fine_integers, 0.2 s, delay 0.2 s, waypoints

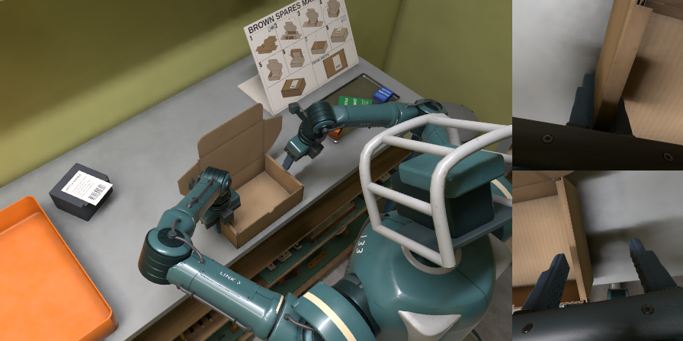R 488 -130 116, 28 4 -96, 9 -100 -2, 65. L 493 132 20, 1 -1 -100, 3 -100 1, 9. Base. Camera -92 493 1131, 48 -39 -79, -63 -78 1
48795,-12984,11611,-30776,-1269,-4350,6509,49288,13226,1963,31293,453,142,897,0,0,0

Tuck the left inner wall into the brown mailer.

50359,-23626,11375,-30451,-5231,-3335,7260,48439,15604,5090,31296,461,11,414,-11,-23,2
